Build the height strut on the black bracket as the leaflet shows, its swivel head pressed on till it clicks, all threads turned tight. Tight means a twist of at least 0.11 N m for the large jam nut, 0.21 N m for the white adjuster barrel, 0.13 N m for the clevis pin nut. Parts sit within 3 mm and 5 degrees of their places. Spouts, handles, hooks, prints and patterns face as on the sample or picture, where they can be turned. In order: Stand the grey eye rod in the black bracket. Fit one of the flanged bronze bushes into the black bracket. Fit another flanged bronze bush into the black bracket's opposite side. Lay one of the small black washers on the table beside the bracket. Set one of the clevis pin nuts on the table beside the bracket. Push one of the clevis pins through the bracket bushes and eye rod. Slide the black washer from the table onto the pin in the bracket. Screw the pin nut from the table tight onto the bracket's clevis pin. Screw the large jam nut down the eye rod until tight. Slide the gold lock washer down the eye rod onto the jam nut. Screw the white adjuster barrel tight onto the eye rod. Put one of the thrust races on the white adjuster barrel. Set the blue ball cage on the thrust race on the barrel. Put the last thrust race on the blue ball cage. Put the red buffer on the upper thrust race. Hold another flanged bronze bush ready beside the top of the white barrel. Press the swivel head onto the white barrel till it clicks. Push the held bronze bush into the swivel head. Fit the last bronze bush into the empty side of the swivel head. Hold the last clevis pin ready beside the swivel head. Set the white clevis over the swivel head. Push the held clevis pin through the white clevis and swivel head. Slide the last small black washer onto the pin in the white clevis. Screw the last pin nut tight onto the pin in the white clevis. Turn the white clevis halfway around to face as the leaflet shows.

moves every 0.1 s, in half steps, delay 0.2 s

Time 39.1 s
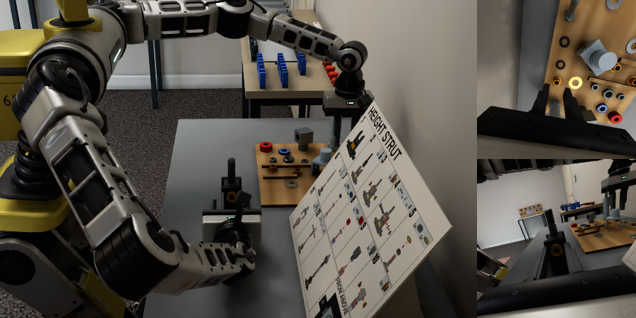C528 R497651503498500600600500502030e468610397 L565652564501600500400500498028e498580586

hold
R501500491
R500500483
R501500485
hold
R501500497
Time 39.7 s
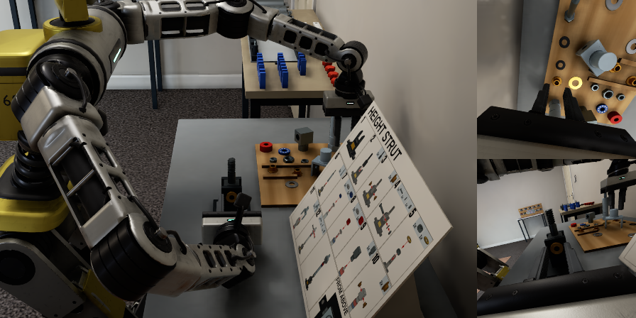C528 R497651501498500600600500502030e468609396 L565652563501600500400500499028e498580586

R499500498500500500482
hold
hold
hold
hold
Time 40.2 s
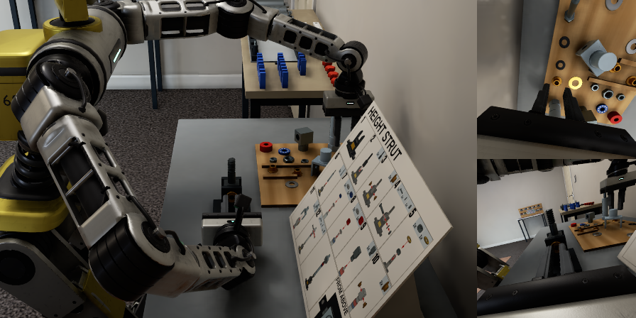C528 R497651500498500600600500502012e467608395 L565652563500600500400500499028e498580586

R501500502
R500500504
R500500506
R499500509
R500500511
R500500511
R501500513
